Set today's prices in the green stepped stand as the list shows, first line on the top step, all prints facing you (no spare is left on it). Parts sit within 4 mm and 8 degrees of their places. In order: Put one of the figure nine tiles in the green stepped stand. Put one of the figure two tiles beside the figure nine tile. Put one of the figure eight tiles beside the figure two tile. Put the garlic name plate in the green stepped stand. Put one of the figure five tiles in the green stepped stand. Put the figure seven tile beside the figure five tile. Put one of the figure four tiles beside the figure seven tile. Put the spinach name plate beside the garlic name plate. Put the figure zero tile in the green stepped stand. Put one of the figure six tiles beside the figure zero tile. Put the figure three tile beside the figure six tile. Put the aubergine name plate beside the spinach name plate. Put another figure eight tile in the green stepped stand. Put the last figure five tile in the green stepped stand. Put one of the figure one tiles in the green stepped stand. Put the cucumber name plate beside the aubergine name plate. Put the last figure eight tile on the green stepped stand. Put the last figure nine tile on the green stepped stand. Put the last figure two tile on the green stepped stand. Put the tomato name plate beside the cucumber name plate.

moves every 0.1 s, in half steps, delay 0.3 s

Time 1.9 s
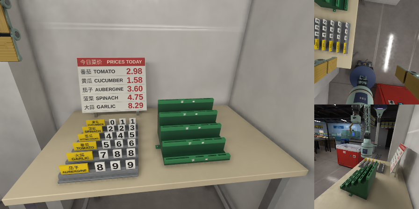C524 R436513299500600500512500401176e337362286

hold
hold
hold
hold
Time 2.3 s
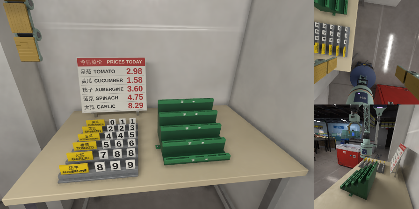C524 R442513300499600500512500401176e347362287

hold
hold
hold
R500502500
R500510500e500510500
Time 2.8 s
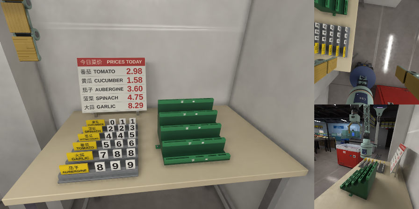C524 R442513300500600500512500401176e346362287

R500524500e500524500
R500536500e500536500
R500546500e503540501
R500548500e504542500
R500546500e503542501
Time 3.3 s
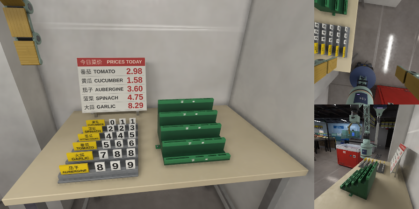C524 R442516300500600500512500401176e346364287

R500542500e500542500
R500540500e498542501
R500538500e497540499
R500538500e500540500
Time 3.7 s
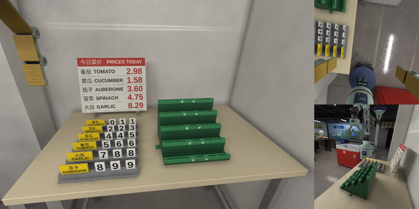C524 R442526300500600500512500401176e347373287

R502542499e500540500
R502542499e500542500
R500542500e500542500
R498540501e498540501
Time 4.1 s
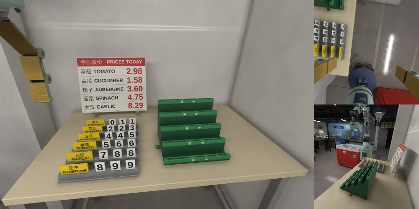C524 R442535300500600500512500401176e347382287

R500536500e497540499
R500526500e493538499
R500514500e493524499
hold
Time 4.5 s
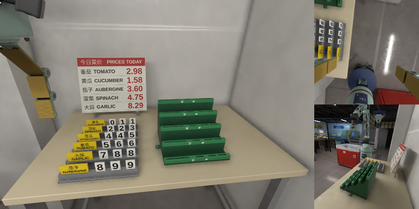C524 R442545300500600500512500401176e347392287

hold
hold
hold
R502504503500500500460
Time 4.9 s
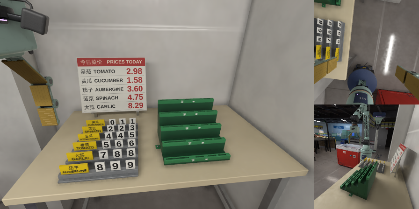C524 R442548300500600500512500401176e345397287

R507510517500500500460
R513520532500500500460
R522532552501500497460
R530542570500500496460
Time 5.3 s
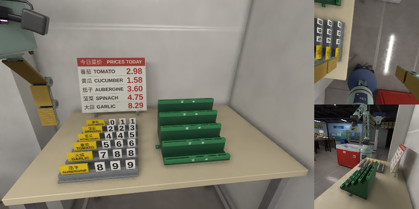C524 R442548300500600500512500401176e346397287

R533546580502500495460
R535548584503500494460
R536550585503498494460
R537550587503498494460
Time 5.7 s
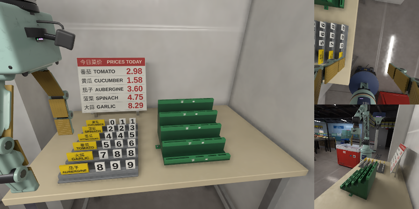C524 R447555311501600499511499401136e354399292

R536550585504500491460
R535550584506500490460
R531558577505500493460
R529564564505500493468
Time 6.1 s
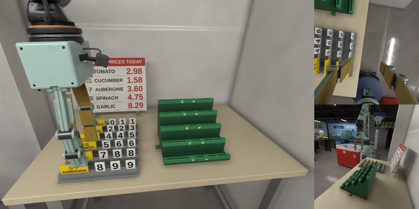C524 R454566329504600499512498401083e366405302

R521564546
R510556526
R505544513504498495500
R503528505
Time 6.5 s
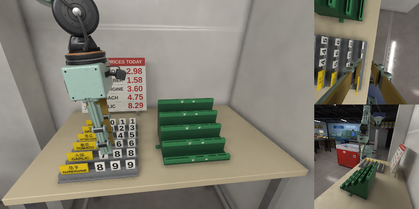C524 R461579346508600499511498401025e377412313

R500514500
hold
hold
hold
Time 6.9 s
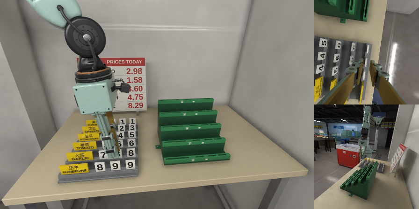C524 R463588350510600500512499401022e383416317

R498516501
R498532501
R499544503
R498544501
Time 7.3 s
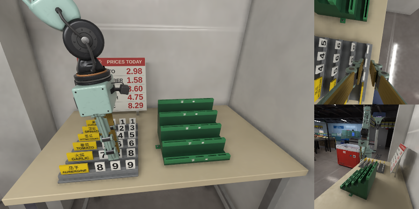C524 R463589350510599501512500401022e383416317

R500538500
R499526498
hold
R500502500
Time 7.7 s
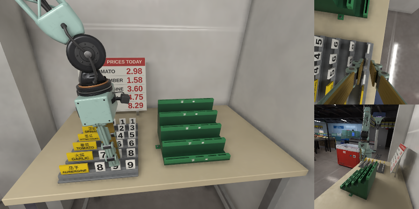C524 R463598350510599501512500401022e389420319

R500500500
hold
R500500500500502500478
hold
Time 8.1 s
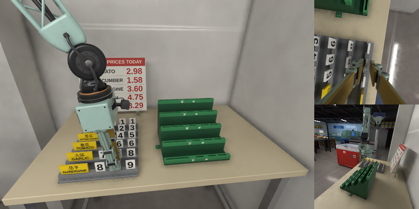C524 R463601350510599501512500401022e390421320

hold
hold
hold
hold
R500498500
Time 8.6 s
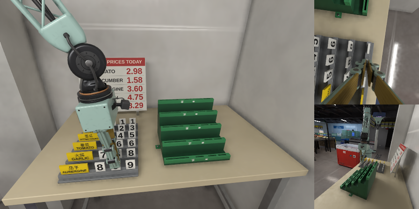C524 R463601350510599501511500401005e390421320

R500482500
R500460500
R500434500
R507418501
R531416506
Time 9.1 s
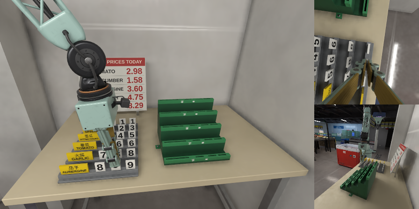C524 R463598350511599501511500401005e389421320

R557430512
R582462516
R599490518
R606508519
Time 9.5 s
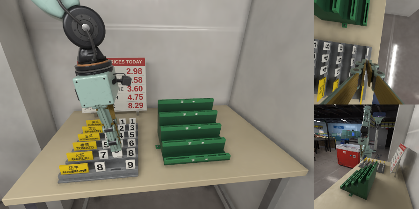C524 R467581351511599502511500401005e381414315

R606512519
R605512520
R605512520
R605512520
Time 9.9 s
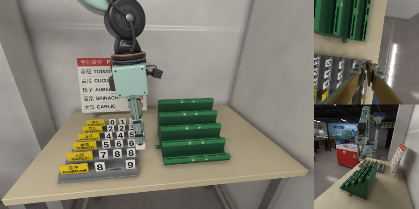C524 R488578355508600501511500401005e392422318

R605514520
R606514519
R606512519
R606512521
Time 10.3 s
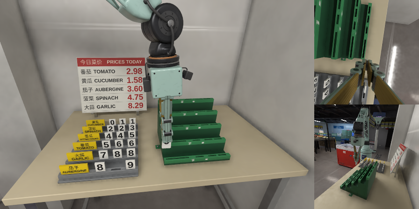C524 R510580359508600501511500401005e407434321

R606514521
R606516519
R604516518
R599516518
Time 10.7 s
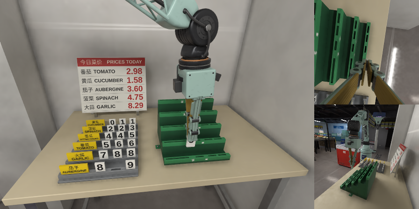C524 R533582363508600501511500401005e422450325

R595522518
R577532515
R556544510
R532540505
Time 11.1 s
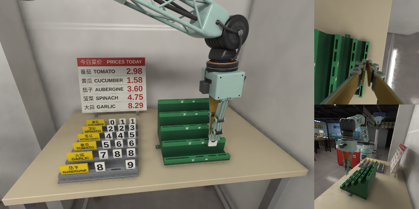C524 R554584367508600501511500401005e437472328

R514532504
R503516501
hold
R500500500
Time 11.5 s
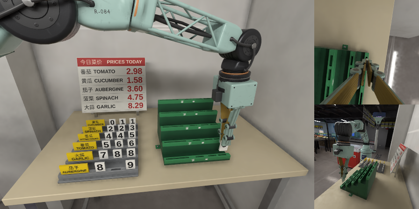C524 R565592369509600501511500401005e446491330

hold
hold
R501504502
R501508502
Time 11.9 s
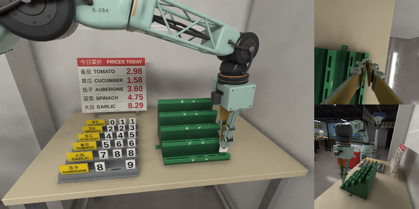C524 R565593369511599501511500401005e446490330

R501512502
R500512500499498498500
R500512500
R500510500500500500500
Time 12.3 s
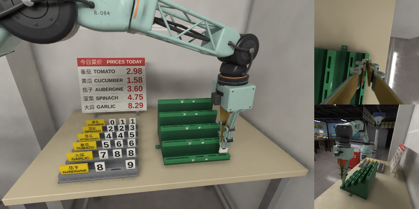C524 R565595370510599501511500401005e446491330

R500510500
R500510500
R498510501
R500512500
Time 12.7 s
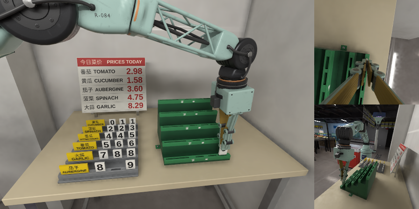C524 R565597370511599501512500401005e446491331

R500512500
R500512500
R500508500
R500504500500500500516
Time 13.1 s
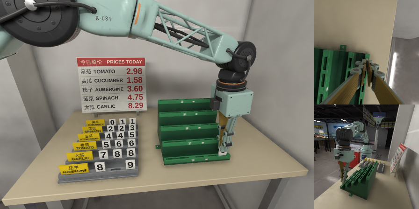C524 R565600370511599501512500401005e447492331

hold
R500502500
hold
hold
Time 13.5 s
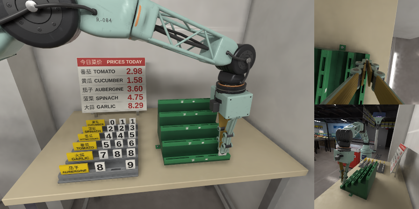C524 R565601370511599501512500401006e447492331

hold
hold
R498480501
R494456501
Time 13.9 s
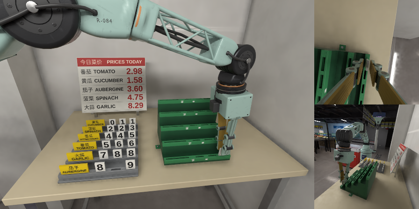C524 R565601370510599501512500401022e447493331

R471436505
R445434508
R419448511498500501500
R404468512
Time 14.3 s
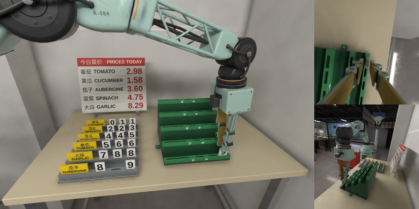C524 R564595370511599501512500401022e446490331

R396484514
R391484514
R390486515
R390486515499500507500
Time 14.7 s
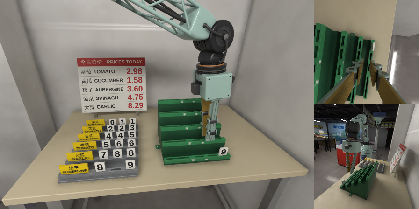C524 R545586372512599501512499401022e433467331

R391488517
R392492519
R393492525
R396496530499500507500
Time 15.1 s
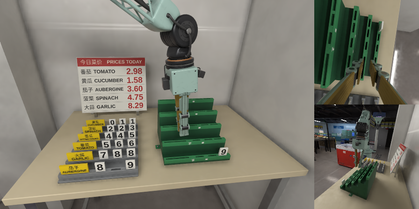C524 R521583376512599501512500401022e417447331

R397500537
R397504541
R399506545
R401508548499500507500
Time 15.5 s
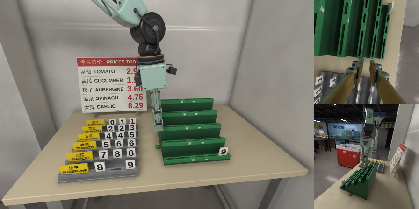C524 R497582382511599501512500401022e402435333

R403508552
R403510552
R403510552
R405512551
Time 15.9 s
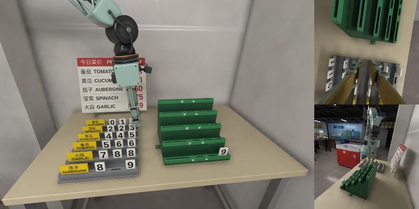C524 R475583391510600501512500401022e390428337

R411524549
R419540543501500506500
R444554531
R472562516
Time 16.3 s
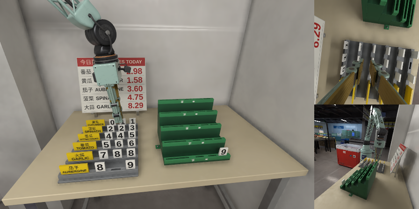C524 R453586402509600500512499401022e379424344

R491554505
R499536503
R500516500
hold
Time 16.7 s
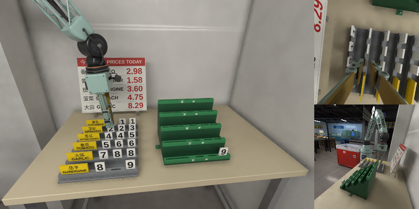C524 R443598408508600500512499401022e377427351

hold
R501500502
hold
hold
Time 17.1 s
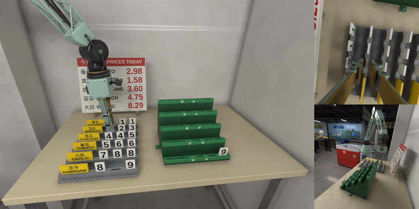C524 R443601408507600501512500401022e380429353

R500500500500500500478
hold
hold
hold
hold
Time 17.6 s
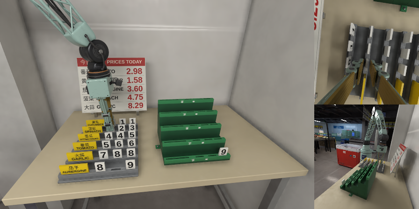C524 R443601408507600501512500401021e380429353

hold
R500490500
R500472500
R502446499
R503422498
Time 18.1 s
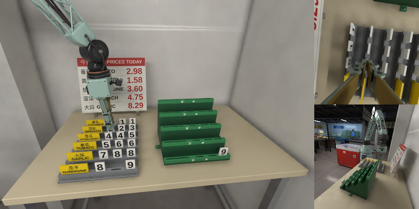C524 R443601408507600501512500401005e380429353

R516412491
R540420478
R568444467
R588476456
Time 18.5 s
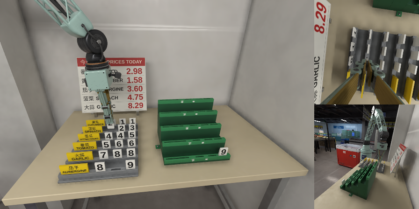C524 R443590408507600501512501401005e375424348

R596498451
R600508449
R600508449
R600508449
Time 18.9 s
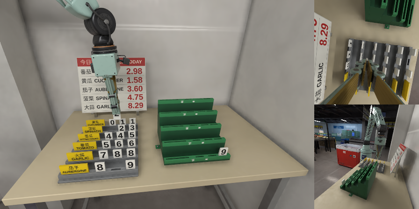C524 R456577401506600501512501401005e378422341

R598510450
R599508452
R601510455
R603508459
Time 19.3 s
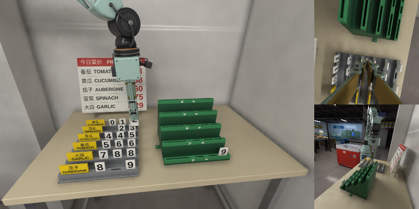C524 R478578390505600501512501401005e391428336

R606510464
R606508469
R606510473
R607510475
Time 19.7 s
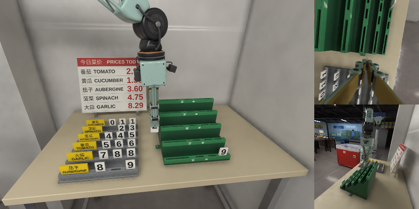C524 R499579381505600501512501401005e404436332

R609510478
R609510478
R607514479
R602526482
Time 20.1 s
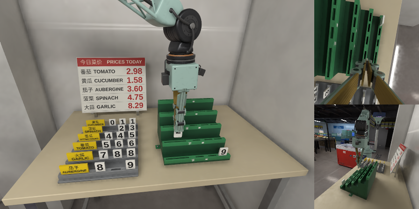C524 R523580374505600501512500401005e419450331

R588538486
R561552491
R534554495
R515544498
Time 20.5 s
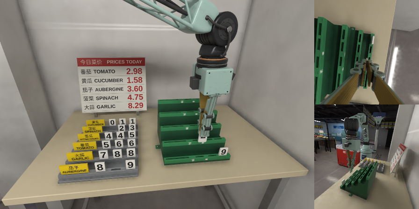C524 R546583370504600501512500401005e435469329

R504526500
hold
R498502501
hold
